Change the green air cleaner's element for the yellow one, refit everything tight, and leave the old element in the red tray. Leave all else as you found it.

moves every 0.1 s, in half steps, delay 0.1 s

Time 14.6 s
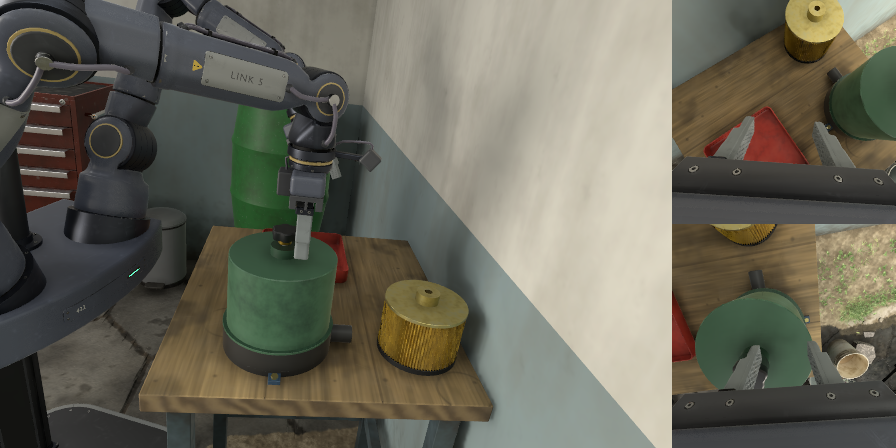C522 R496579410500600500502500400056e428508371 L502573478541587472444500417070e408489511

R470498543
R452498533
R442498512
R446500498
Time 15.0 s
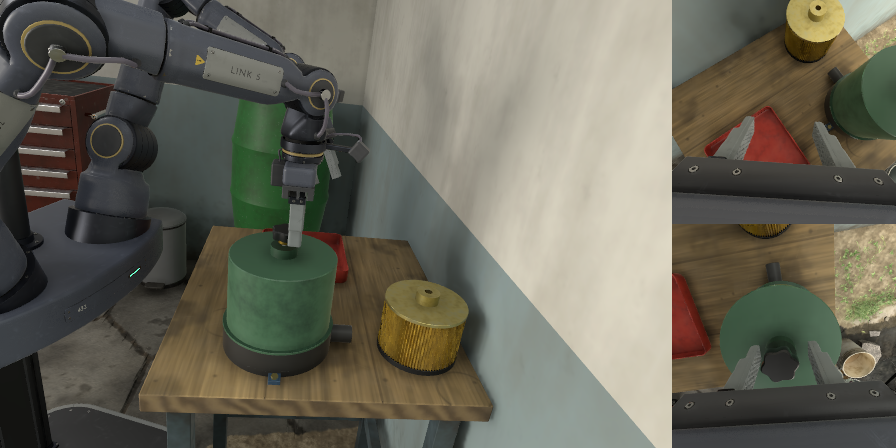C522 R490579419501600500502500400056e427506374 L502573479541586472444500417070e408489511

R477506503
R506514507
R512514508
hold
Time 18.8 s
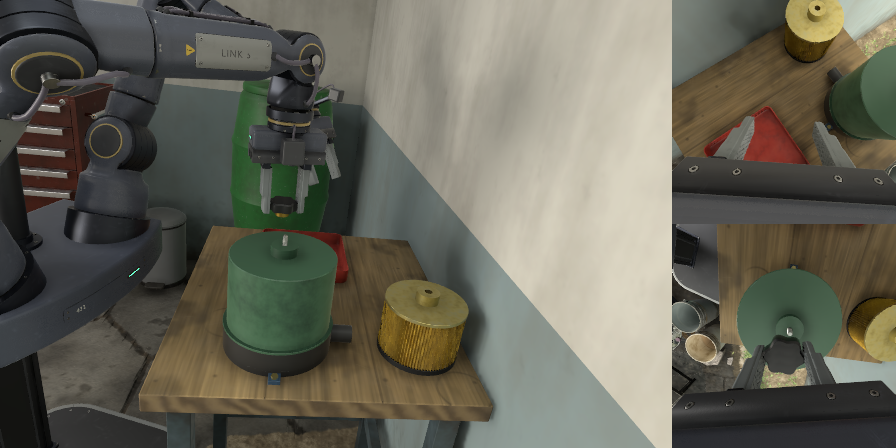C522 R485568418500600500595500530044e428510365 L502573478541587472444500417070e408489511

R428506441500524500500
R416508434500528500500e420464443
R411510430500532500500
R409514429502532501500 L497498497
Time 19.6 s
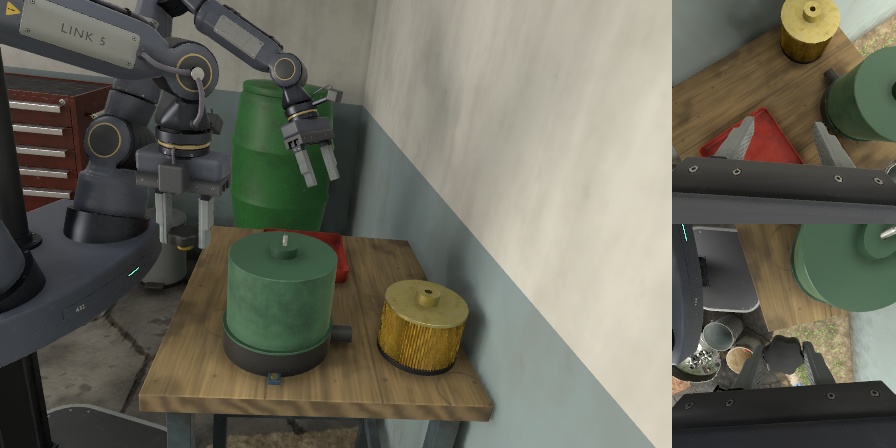C522 R453576392500600500600500491044e394495349 L501573474541587472444500417070e408489511

R481602483500522500500 L476500402
R492608494500518500500 L475498399
R497610501500516500500 L474498396
R497608501500516500500 L473500398
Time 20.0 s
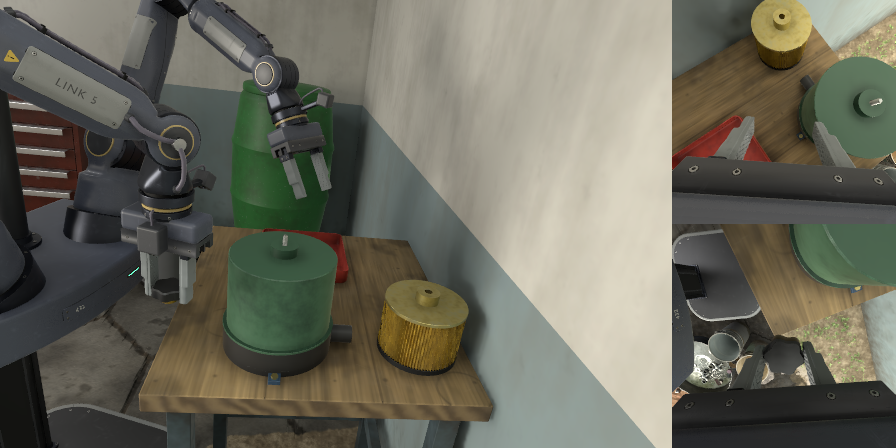C522 R450598389499600500597501476044e397498347 L497573454541587472444500417070e411488508

R497610501501516498500e574544496 L474500396
R497606501499514497500e575548498 L476500397
R498596499498510499500e568546504 L475500399
R498578499500504500500e558538508 L475500408
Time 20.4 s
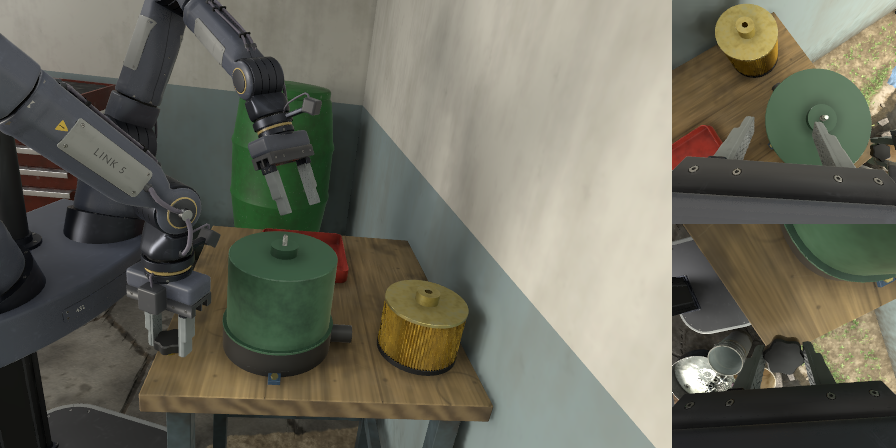C522 R450621389500600500594500465044e412506346 L492573432541587472443500418070e417488500

R499552502e539526506 L482498433
R499534502e524518504 L486498457
R499516502e512510503 L494498480
Re504504500 L496498494
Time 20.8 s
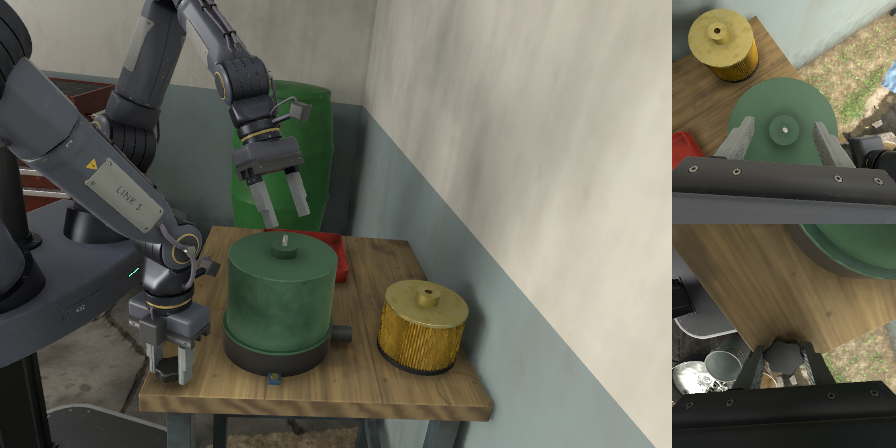C522 R450631389500600500594500465044e421513347 L488573419541587472444500417070e421488492

hold
hold
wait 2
L498500504
R499498502
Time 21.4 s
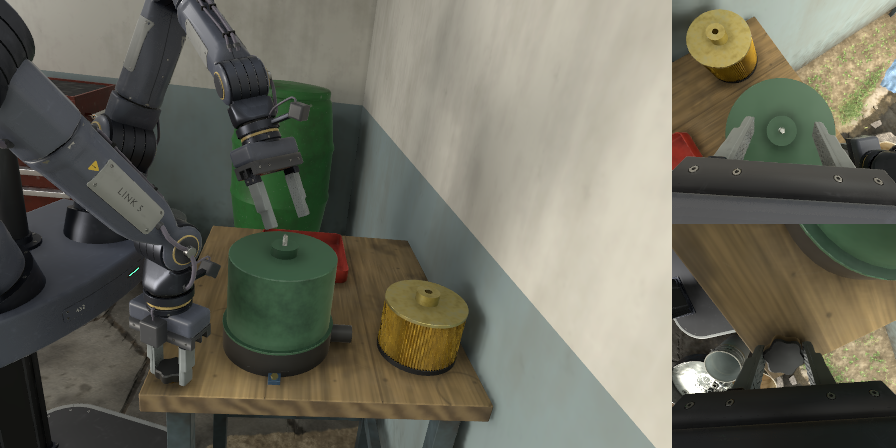C522 R450631389500600500594500465044e422513348 L488573419541587472443500418070e421488491

L498498504
hold
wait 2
L497512501500500500496
L497528501
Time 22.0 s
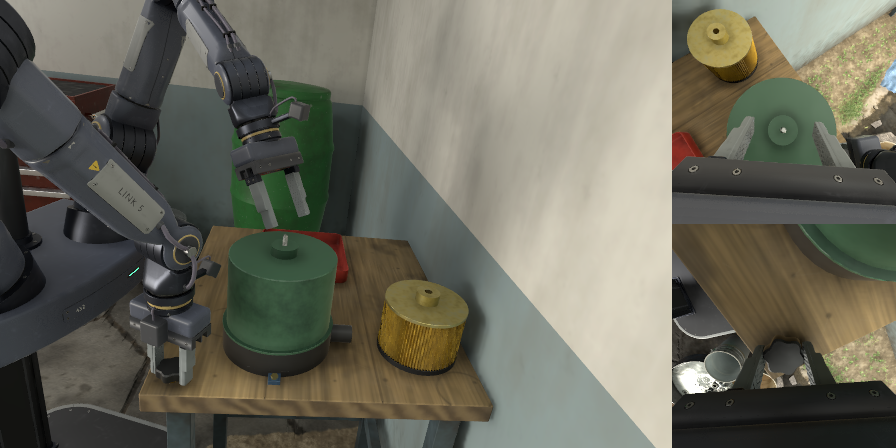C522 R450631389500600500594500465044e422513348 L488573419541587472444500417070e421488492

L497546501
L498554499
R499498502 L496548500
L497536501
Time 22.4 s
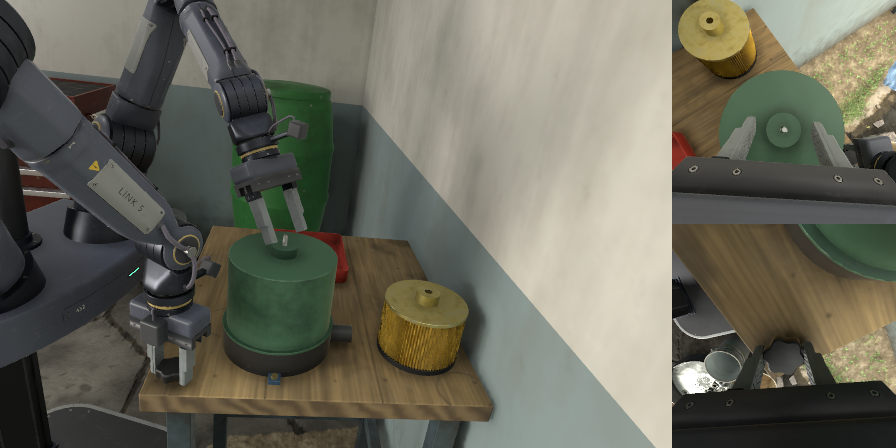C522 R450631389500600500594500465044e422513348 L488582419541587472444500417066e424489488

L497516501
hold
hold
R497500501500500500518 L497498501500500500460
L497498501500500500460
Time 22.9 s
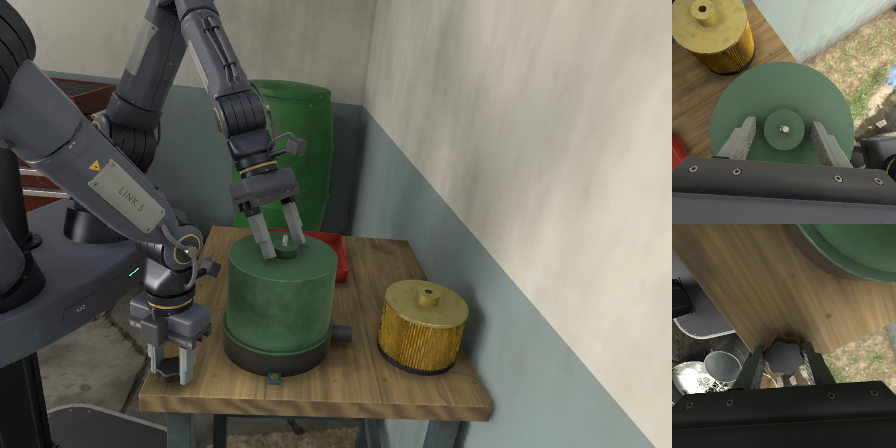C522 R450631390500600500594500465044e422513348 L488587419541587472444500417066e425490486

L498498499500500500460
hold
hold
L499500502500500500460
L497500501500500500460
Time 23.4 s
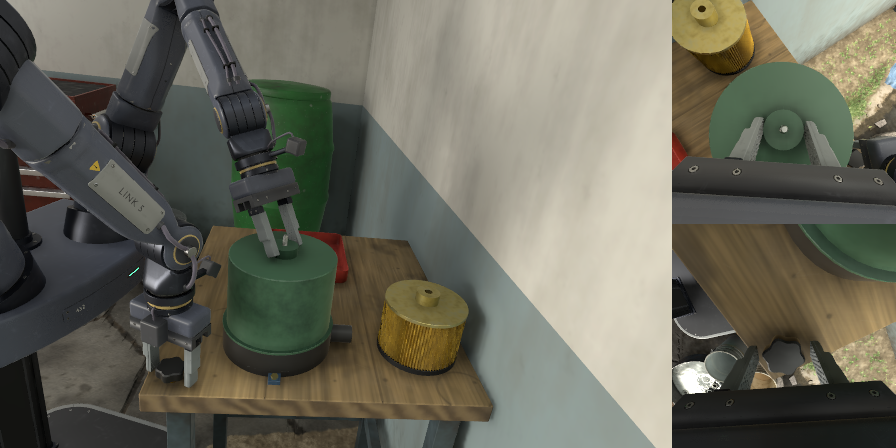C522 R450631390500600500594500465062e422513348 L488587419541587472444500417045e425490486

L497500501500500500490
R500498500 L497500501500500500490
L497500501500500500490
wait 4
R497484501 L499482502
R497466501 L499462502
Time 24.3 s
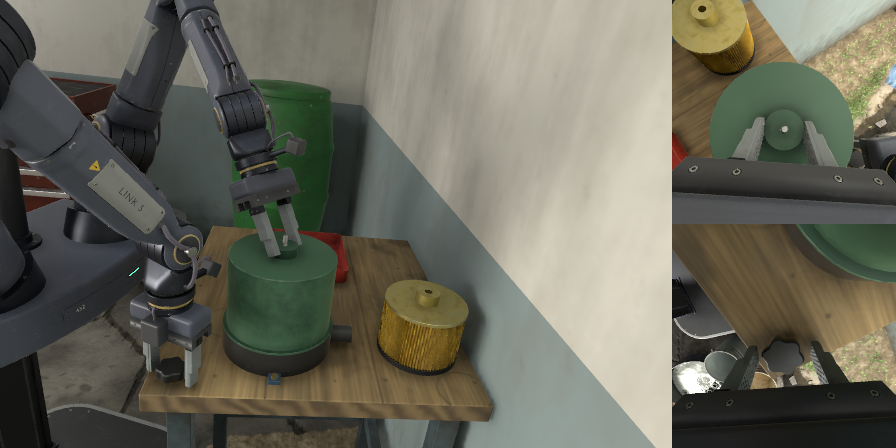C522 R450631389500600500594500465062e422513348 L488587419541587472444500417045e425490486

R497440501 L500424500
R497418501 L496396500
R496400498 L498378499
R495396498 L498378499
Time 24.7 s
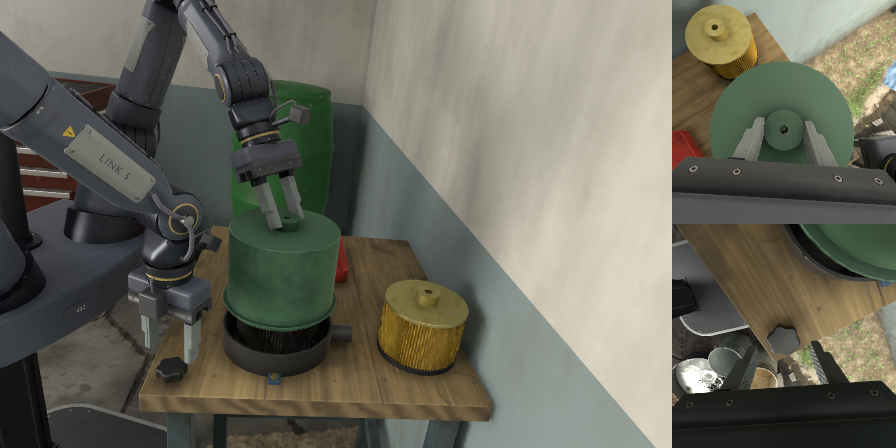C522 R450617390500600500594500465062e414507347 L488571419540587472444500417045e421488491

R493398497 L500382500
R494396495 L501384503
R494394495 L508392508499496497500
R493394497 L519406517499494497500
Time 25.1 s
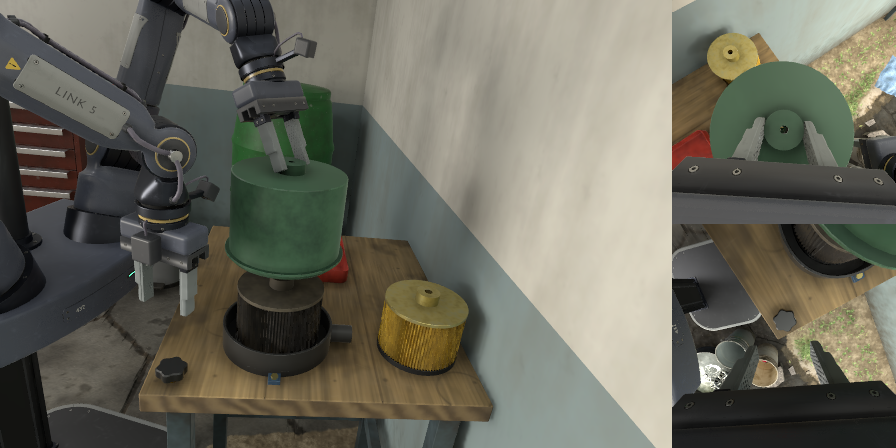C522 R449596389500600500594500465062e398498347 L488548420540587472444500417045e416487496

R495398498 L539434535499490497500
R495408498 L558462552498486499500
R497428497 L574482566498482499500
R496456498 L580492571498480499500
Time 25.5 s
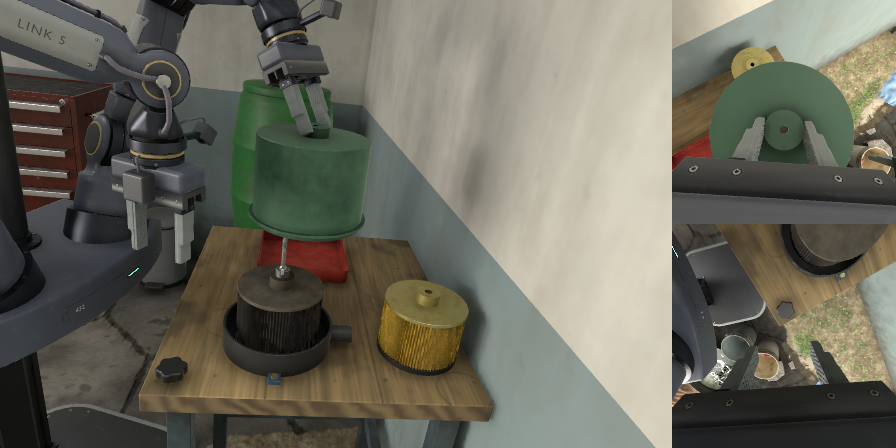C522 R448575388500600500594500465062e385492350 L498537428543587475451500413045e416487497

R496478498 L586502578501478498500
L584512577501478498500
L579524573501478498500
L579534573498478499500
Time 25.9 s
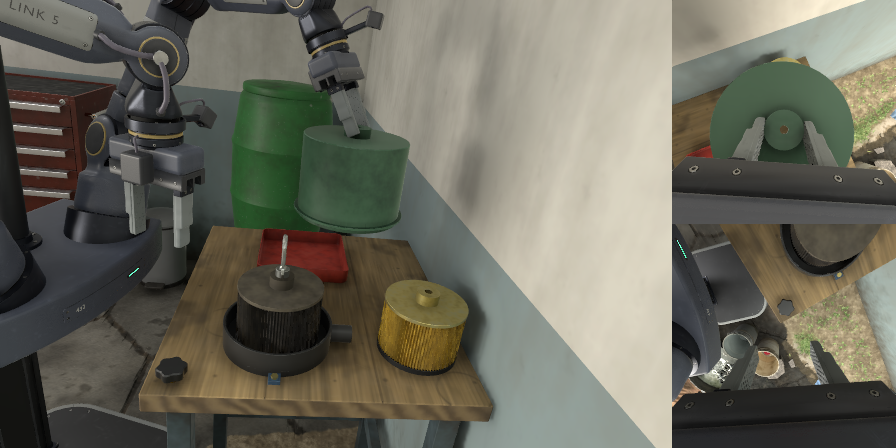C522 R448571388500600500594500465062e382491351 L516539443546587482464500407045e422489496

L576542569498480499500
L575544568501480498500
L575544568501480498500
L572544565501482498500
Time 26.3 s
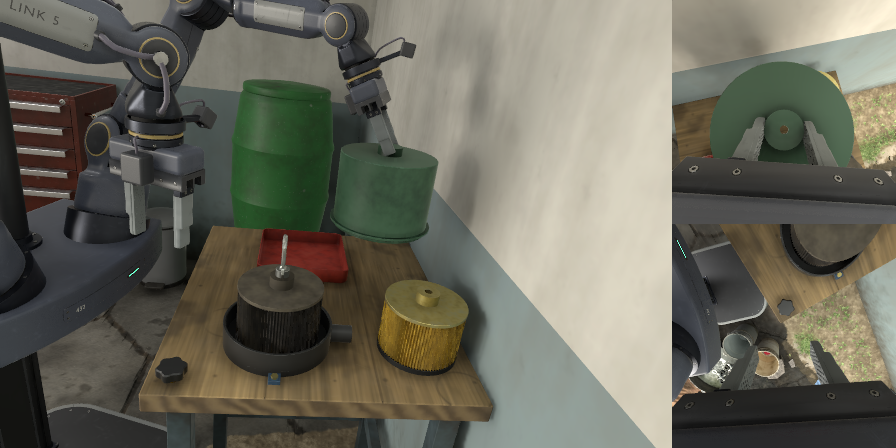C522 R448571388500600500594500465062e382491351 L533549458549587489479500402045e430493494

L568554563500482500500
L558566552500484500500
L537584534501490498500
L517598516501494498500
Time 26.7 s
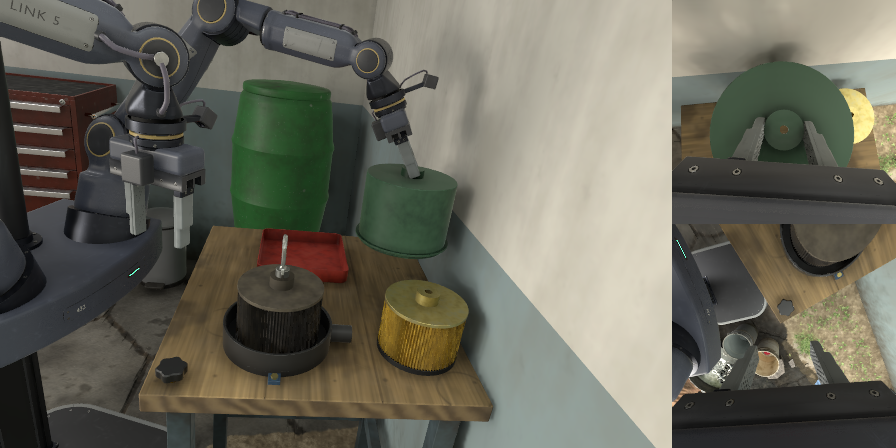C522 R448571388500600500594500465062e382491351 L547563470549587495491500400045e441499493

L502604505
L498604499
L495594498
L494578499
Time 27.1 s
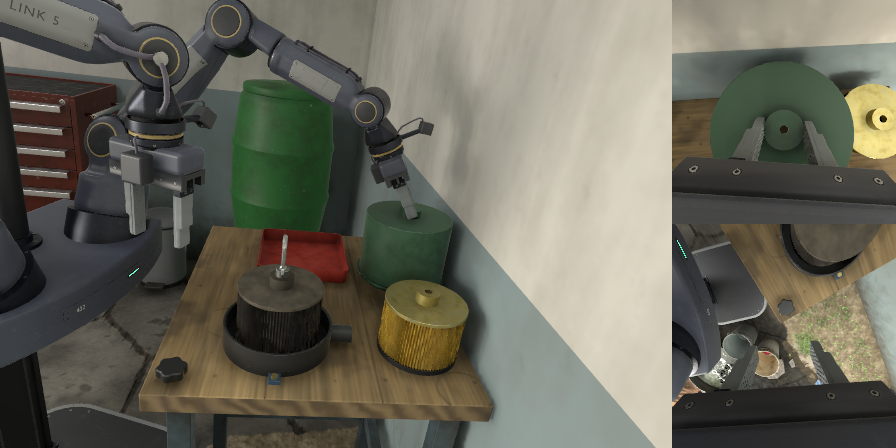C522 R448571388500600500594500465062e382491351 L549585471550587496492500400045e448504492

L494550499
L496530500
L496508498
hold
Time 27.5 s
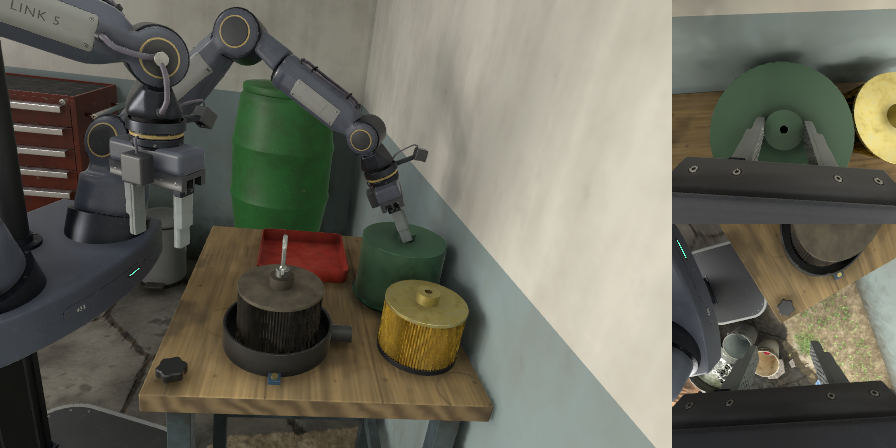C522 R448571388500600500594500465062e382491351 L549596471550586496492500400045e452508491

hold
hold
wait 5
R508500508500498500496 L498502499498500499523
R523502521500492500500
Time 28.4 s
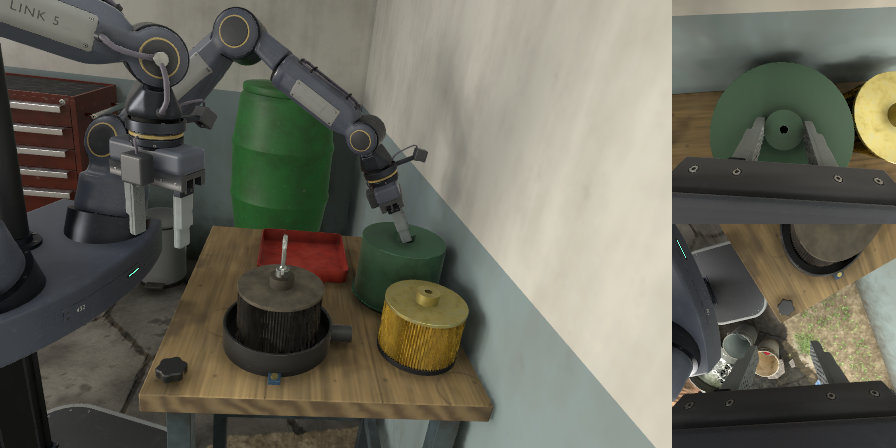C522 R448571388500600500594500465062e382491351 L548596471550587496492500400045e452508490

R547506541500484500500e577524489
R565506555501478498500e601534495
R578508565501474498500
R581508569499474497500
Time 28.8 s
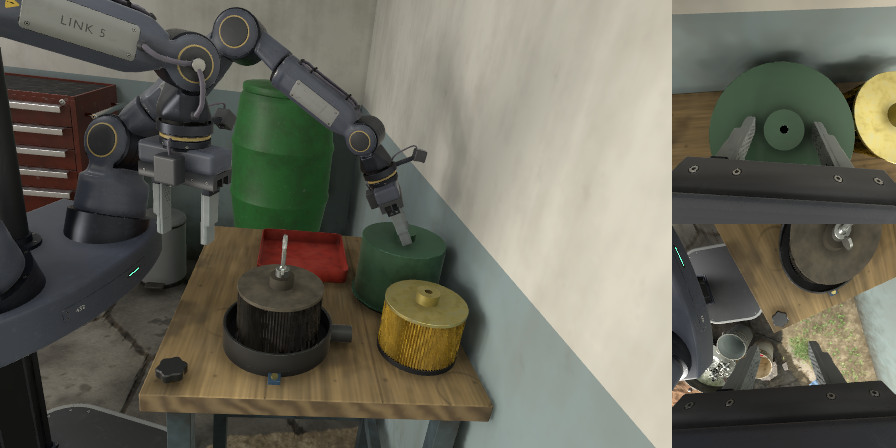C522 R457573395499600500597501474058e396496350 L548596471550586496492500400068e452508491

R581508569498474499500
R579508568500474500500
R578508565501474498500
R573506561501474498500
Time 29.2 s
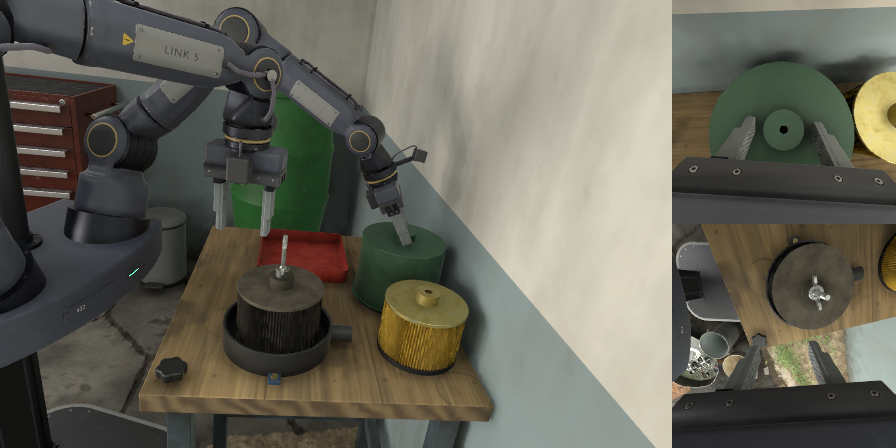C522 R474574409499600500600501493058e418504357 L548596471550586496492500400068e452508490

R556504547501480498500
R537504530501488498500
R516500514
hold
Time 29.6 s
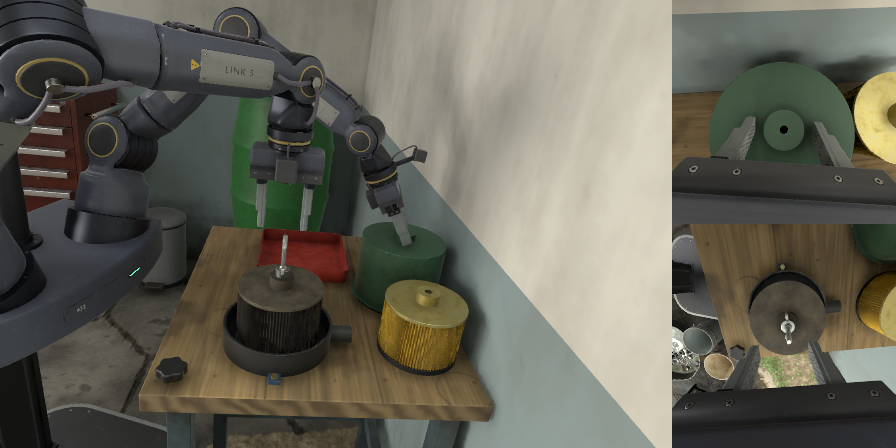C522 R487576420500600500600500508058e430511366 L548596471550586496492500400068e452508490

hold
R498498499500500500500
R498500499
R498502499
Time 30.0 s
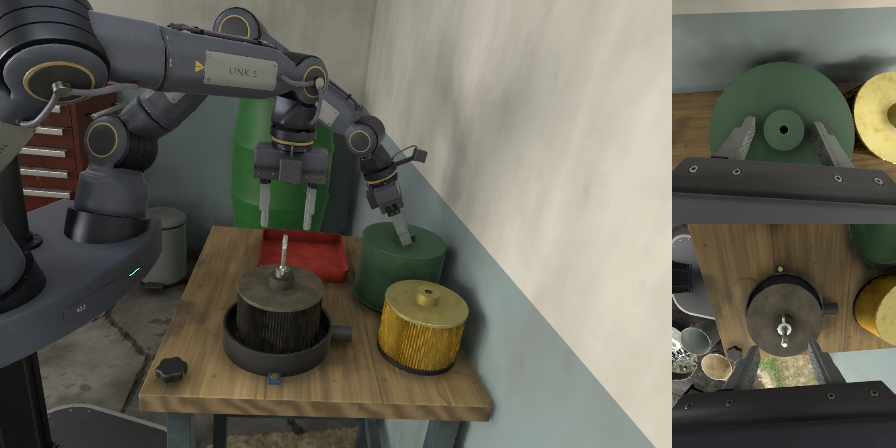C522 R487576420500600500600500508058e430512367 L548596471550586496492500400068e452508491

R498510499
R498524499
R498552499
R499570497
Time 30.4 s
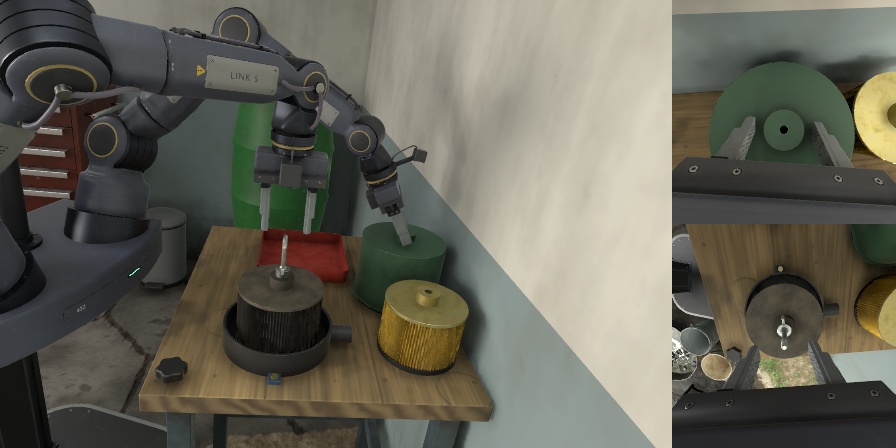C522 R487579420500600500600500508058e431512366 L548596471550586496492500400068e452508491

R499578497
R498570499e521528492
R497550501
R499530497
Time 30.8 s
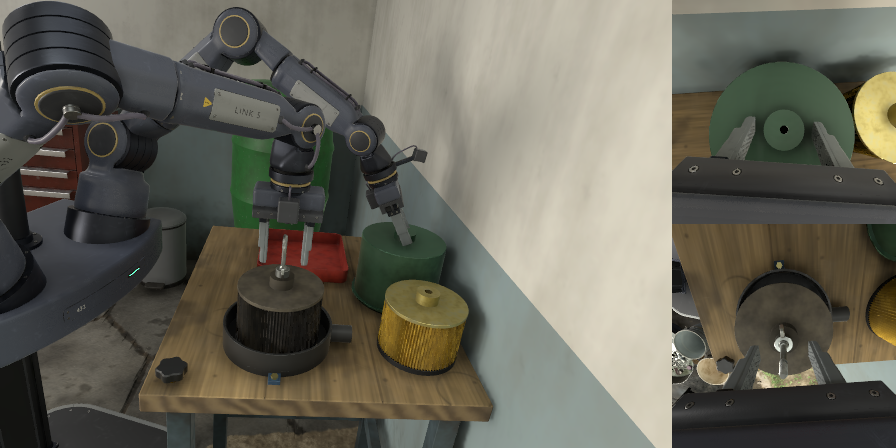C522 R488594420500600500600500508058e435517365 L548596471550586496492500400068e452508490

R517516481500496500500
R534504467500492500500
R543498471500490500500
R543498486501490498500
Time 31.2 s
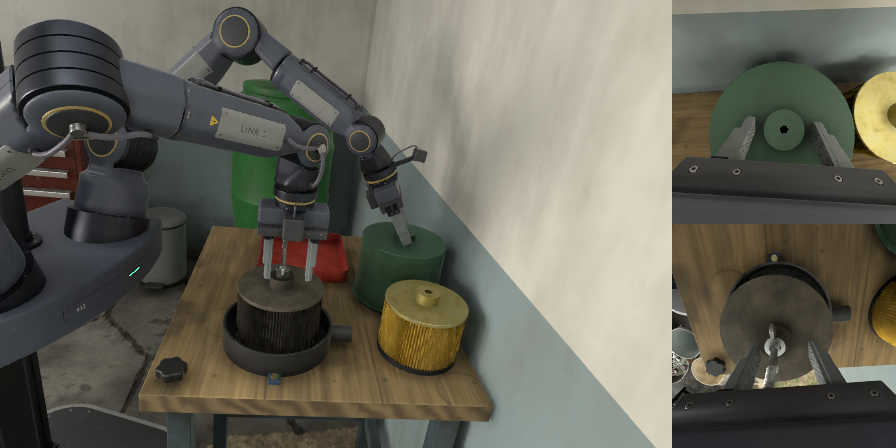C522 R491598417500600500599500511058e437520364 L548596471550586496492500400068e452508490

R541498505501488498500
R545498518499490497500
R542496534500490496500
R516500549501490498500
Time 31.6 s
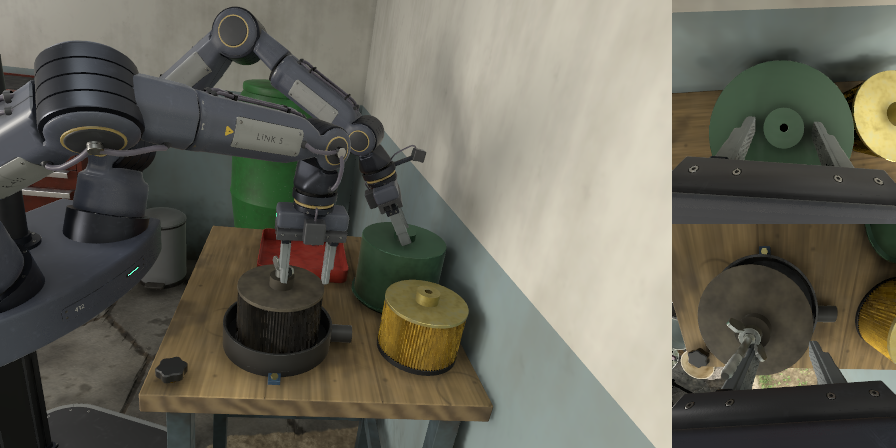C522 R499598416499600500598501519058e441525368 L548596471550586496492500400068e452508491

R491496555501490498500
R475496550501490498500
R464498537500490500500
R456498520500490500500
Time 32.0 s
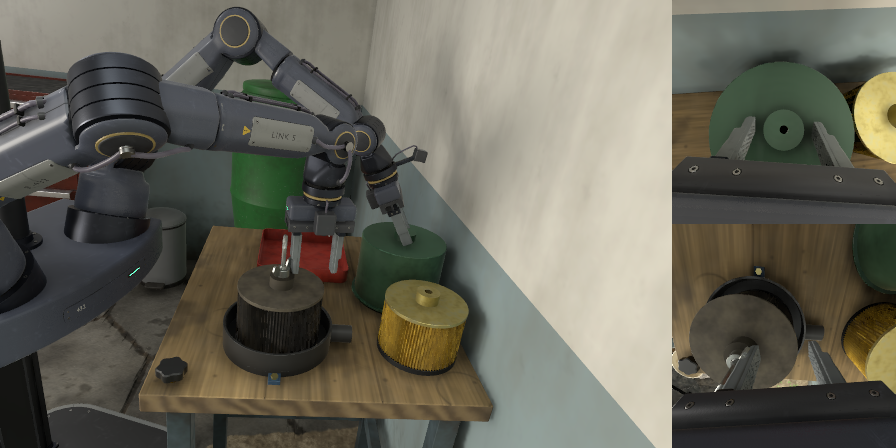C522 R500598426500600500597500526058e443526374 L548596471550586496492500400068e452508490

R455498498500492500500e486486476
R458498481500492500500e483488464
R469498466502490501500
R487498459500490500500
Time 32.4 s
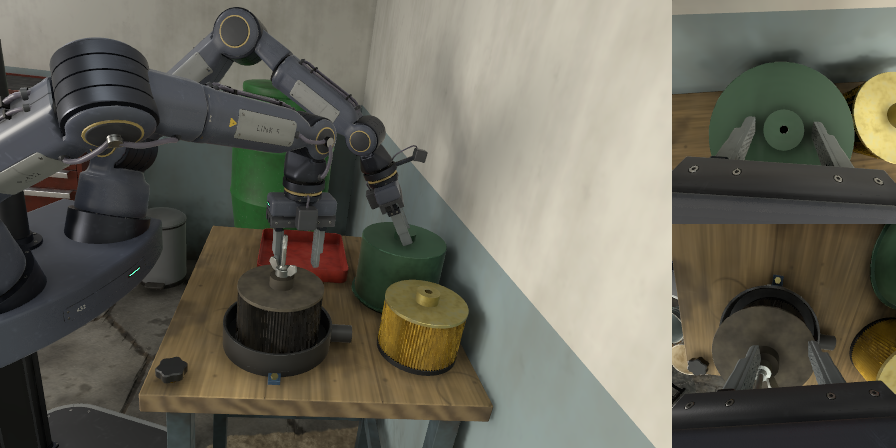C522 R492598427500600500595500533057e440523371 L548596471550586496492500400068e452508491

R508498453500490500500
R522498455500490500500
R534498467500490500500
R538498488500490500500
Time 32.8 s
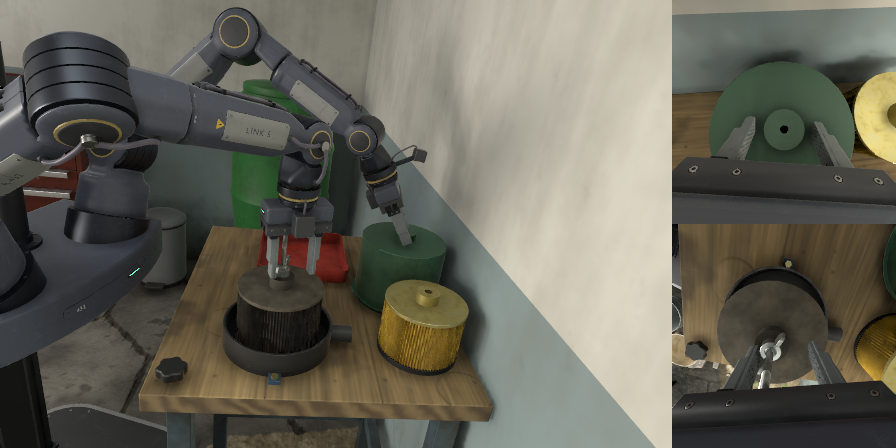C522 R492598419500600500592500540058e438522365 L548596471550586496492500400068e452508491

R538498513498490499500
R534498526498490499500
R519498541500490500500
R501498547500490500500
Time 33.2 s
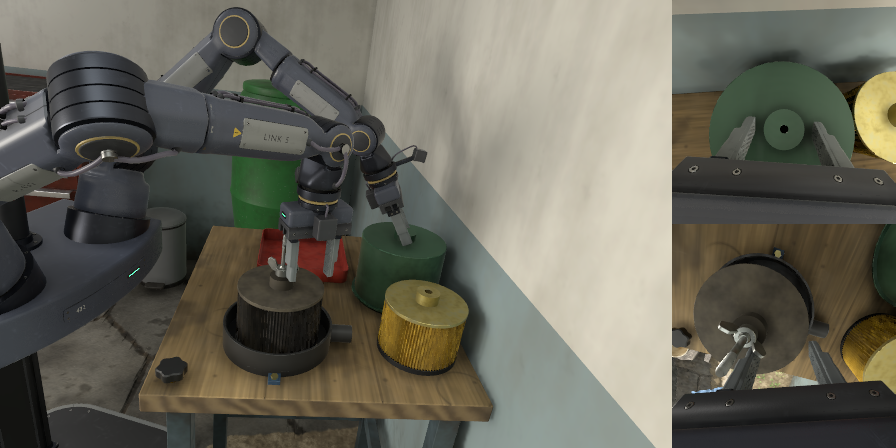C522 R500597420500600500589500546058e442526369 L548596471550586496492500400068e452508491

R481498548501490498500
R466498546501490498500
R458498531500490500500
R453498512500490500500
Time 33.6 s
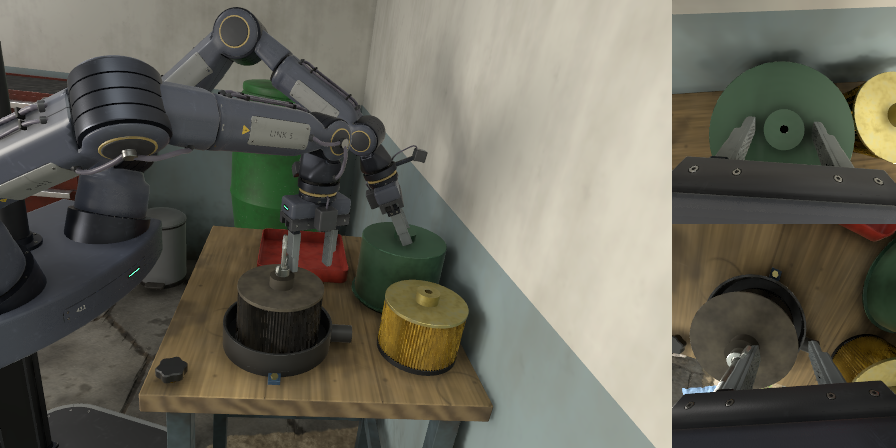C522 R498597429500600500585500553058e443526374 L548596471550586496492500400068e452508490

R456498487500490500500e486488467
R460498471502490501500
R476498461501490503500
R495498458500490500500
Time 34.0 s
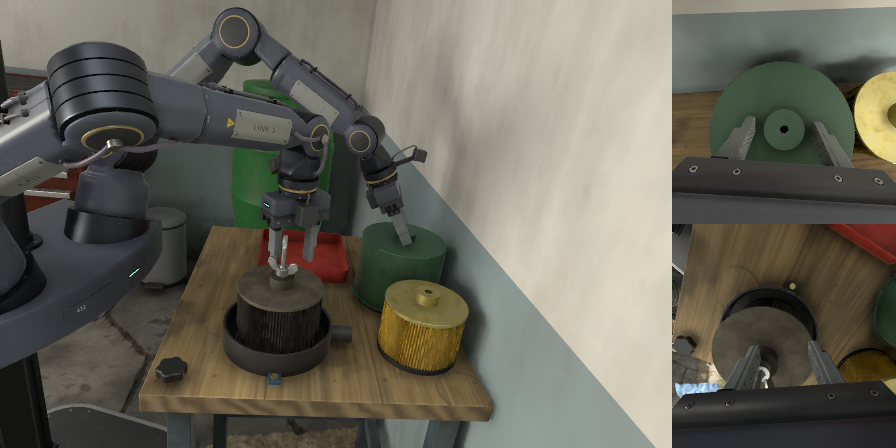C522 R490597429500600500581500559057e440523369 L548596471550586496492500400068e452508491

R517498457500490500500
R533498460500490500500
R540500474500490500500
R539498496498490499500
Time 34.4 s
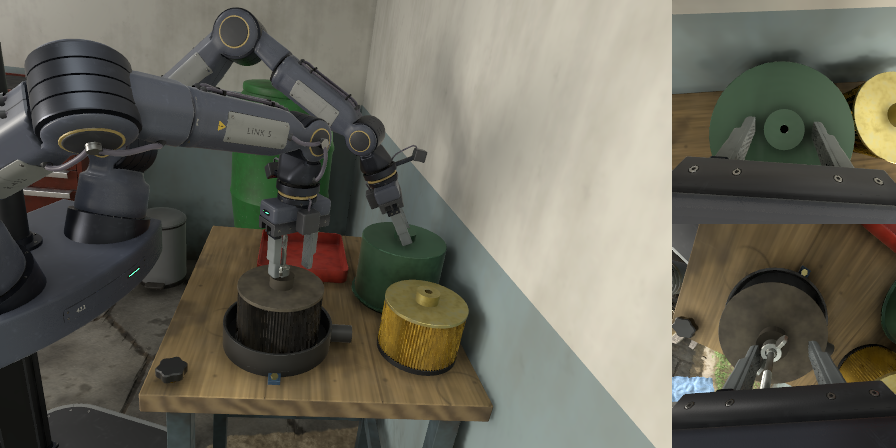C522 R492597421500600501576500565058e439524364 L548596471550586496492500400068e452508491

R535498520498490499500
R528498536500490500500
R513498545500490500500
R493498545501490498500
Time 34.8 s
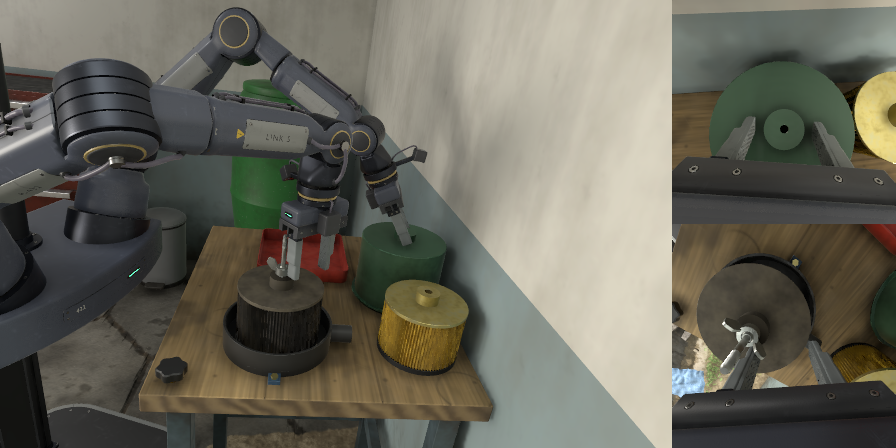C522 R499597423500600500571500570058e443528370 L548596471550586496492500400068e452508491

R472498544501490498500
R454498539501490498500
R448498523500490500500
R453498503500490500500e490490478
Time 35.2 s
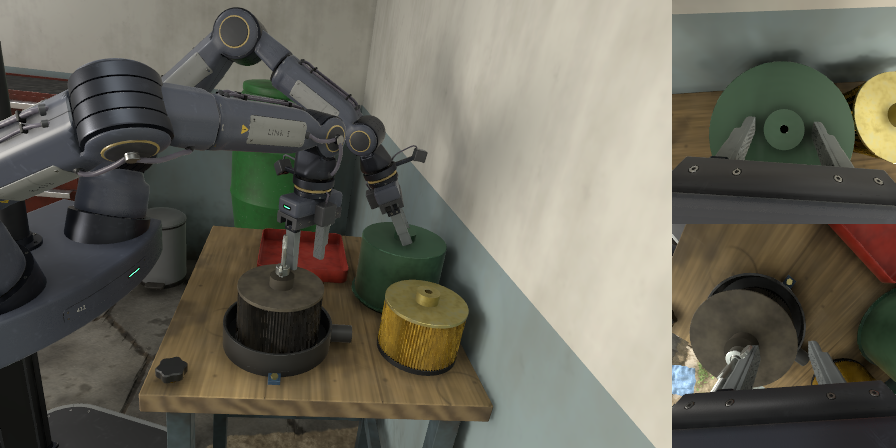C522 R495597432500600500566500575058e443527374 L548596471550586496492500400068e452508491

R461498478500490500500
R468498464502490501500
R484498458500490500500
R501498459499490502500
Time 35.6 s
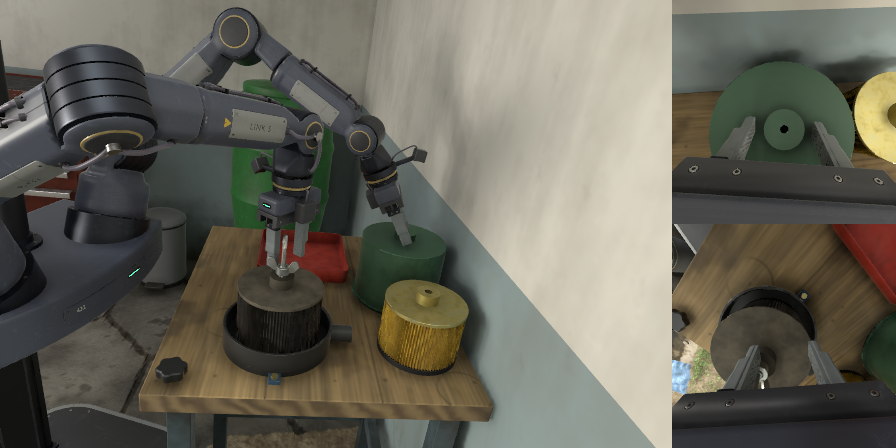C522 R487597429501600500560500580057e440524368 L548596471550586496492500400068e452508491

R523498462499490502500
R539498467500490500500
R545500483500490500500
R532500501500492500500
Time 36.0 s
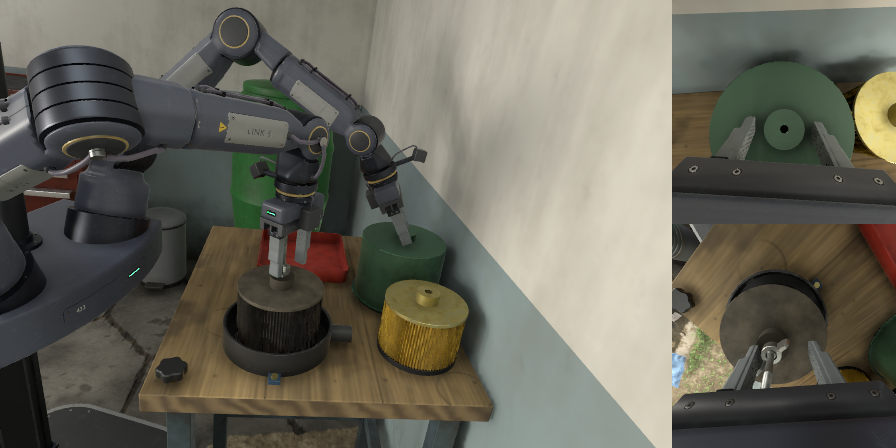C522 R491597422500600500554500584058e440525364 L548596471550586496492500400068e452508491

R498498499500494500500
R463498486
R455498484
R466498493
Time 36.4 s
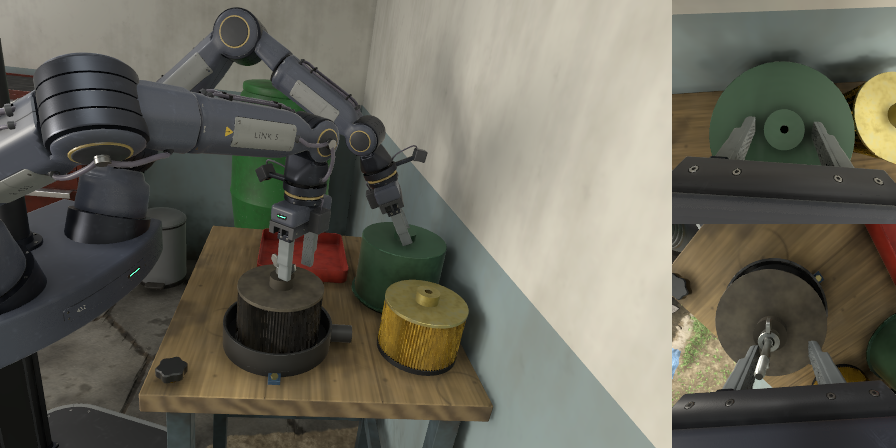C522 R492597421499600500550500587058e440525363 L548596471550586496492500400068e452508490

R482498501
hold
hold
R498498499500500500460
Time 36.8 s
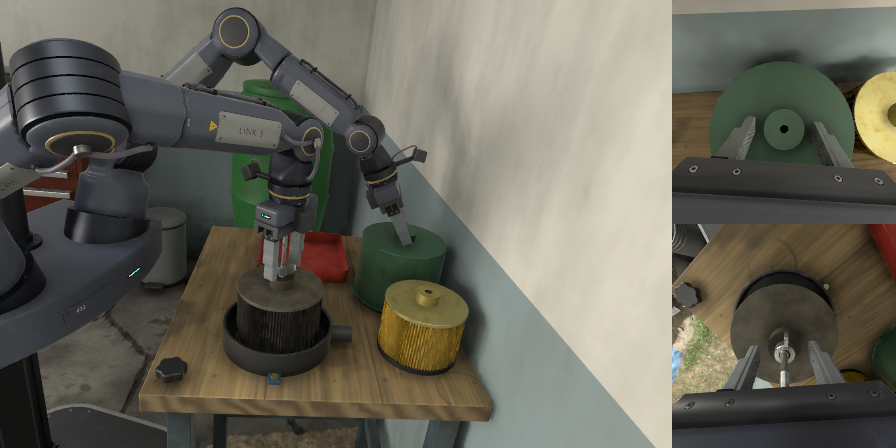C522 R488597420500600500550500587058e438523361 L548596471550586496492500400068e452508491

R498498499500500500460
R498500499498500499460
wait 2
R498498499500500500460
R498498499500500500469
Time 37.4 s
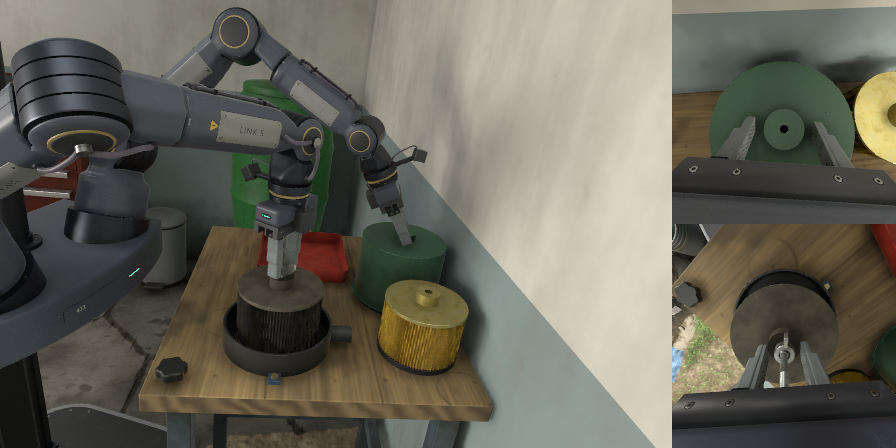C522 R488597420500600499550501587031e438523362 L548596471550586496492500400068e452508491

hold
hold
R498494499
R498490499
hold
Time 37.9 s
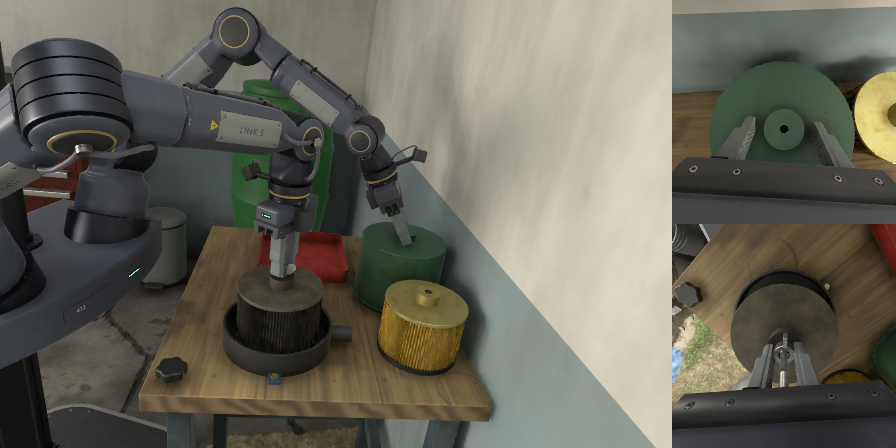C522 R488597420500600499550501587023e438523362 L548596471550586496492500400068e452508491

hold
hold
R497482501
R497460501 L498496499500500500496
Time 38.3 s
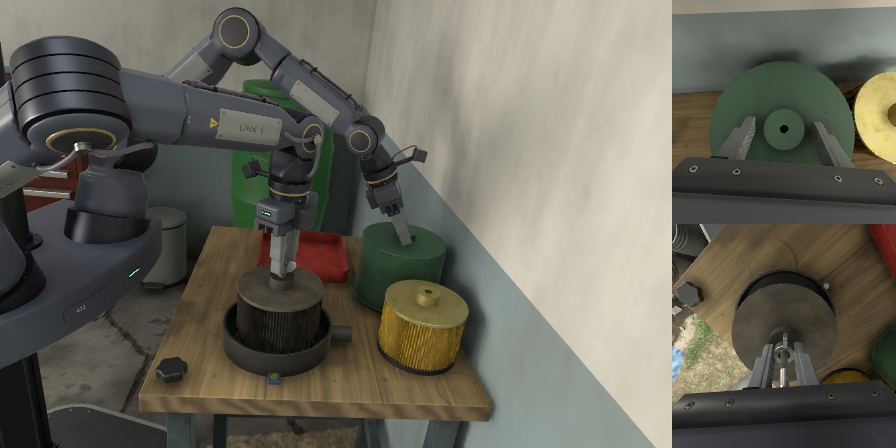C522 R488596420500600499550501587023e437523362 L548596471550586496492500400068e452508491

R498430499e489482500 L498484499
R498408499e486478502 L495466498500502500500
R496400498 L479444484500506500500
R494410499 L462434468500508500500
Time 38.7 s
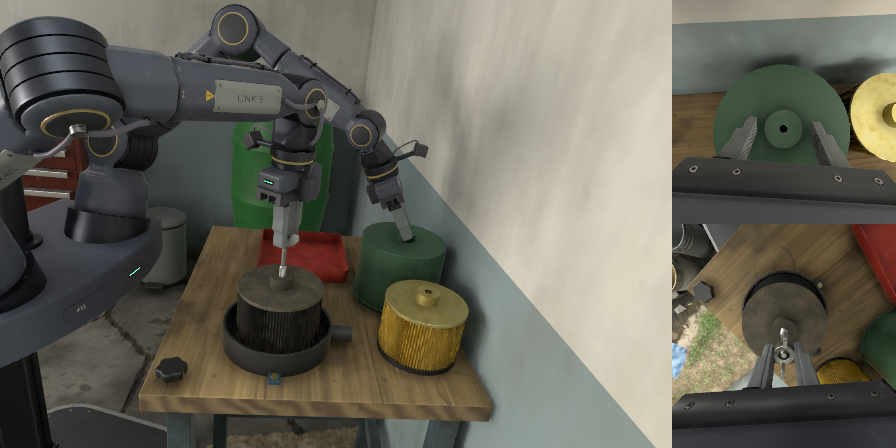C522 R488580420500600500550500586023e435519362 L548592471550587496491500400064e451507491

R487434490 L442444448500514500500
R474458480 L427462437500518500500
R455482464 L419472431500520500500
R439498451 L414472427500520500500
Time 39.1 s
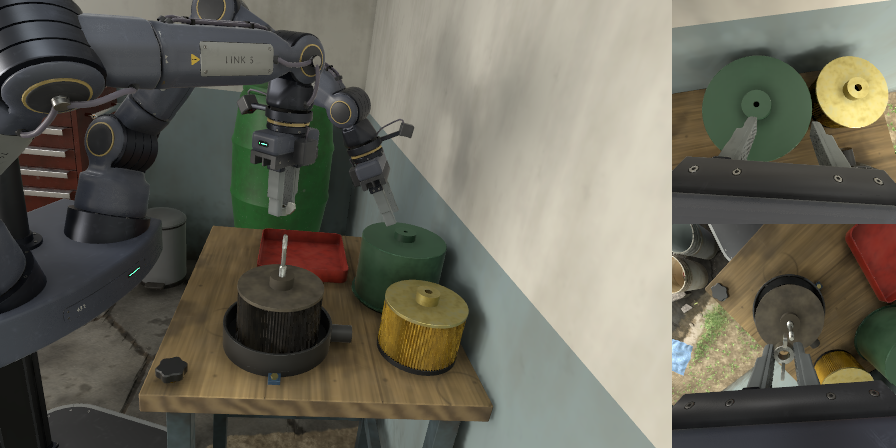C522 R484568417500600499550501587023e431513362 L536582460549587490481500402064e441499491

R425506438 L413472426500520500500
R415506431502500501500 L413474426500520500500
R410506427 L413474426500522500500
R411506430e403472448 L414474427499522502500
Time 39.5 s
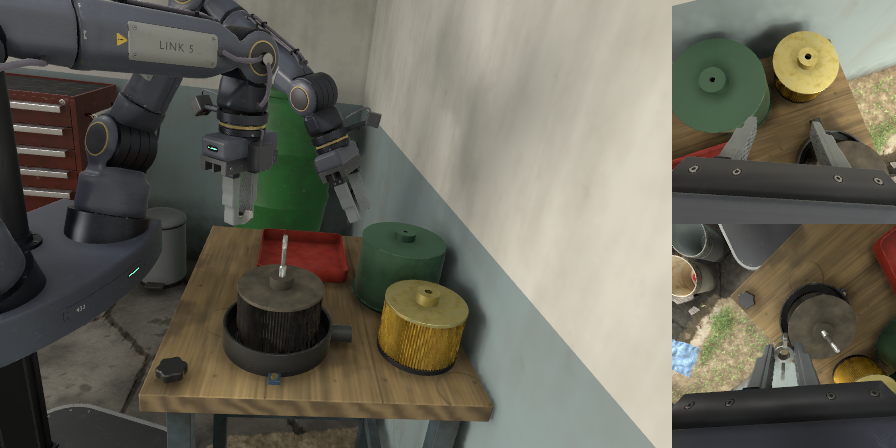C522 R468570404500600500550500587023e416507350 L518577445548586483467500406064e431492492

R415506431e397472461 L414478427499522502500
R419506436e395470475 L413482426500520500500
R437504450 L414488429500520500500
R457504468 L416492432500520500500
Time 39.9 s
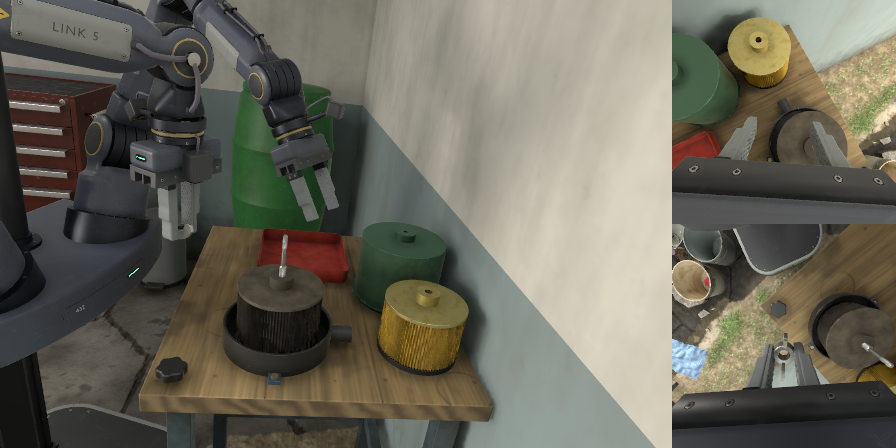C522 R451571390500600500550500587023e395500341 L500573429544586476453500412064e423489492

R480502487 L439498451500516500500
L459500464499510502500
L481500485499504502500
hold
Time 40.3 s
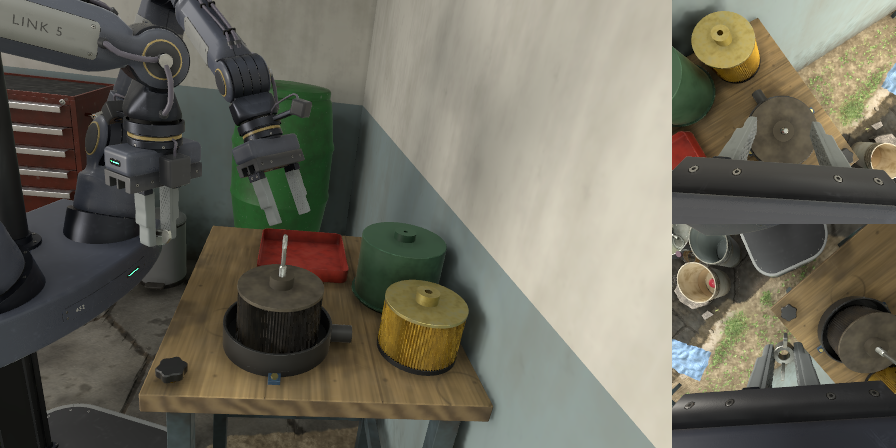C522 R448572387500600500550500587023e386498341 L489572419542587472444500417064e420488491

L497498501
hold
L499500502
L499516502
L497536501
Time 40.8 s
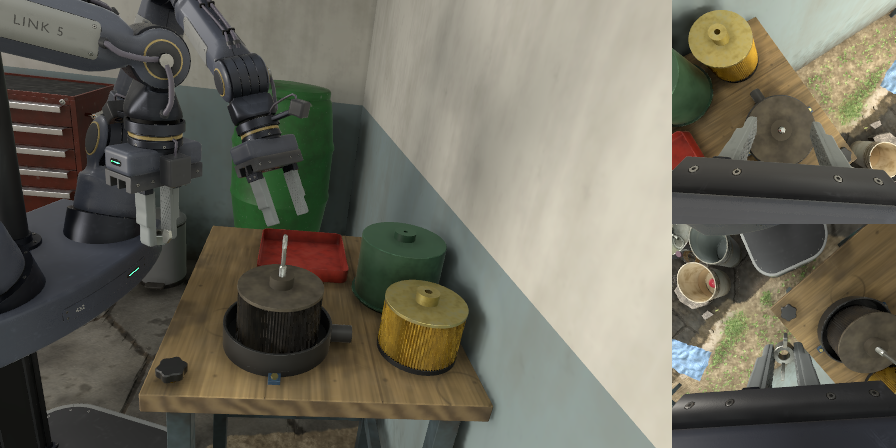C522 R448572387500600500550500587023e386498341 L488573419541587472444500417064e420488491

L497568501
L499590502
L499600502
L497590501
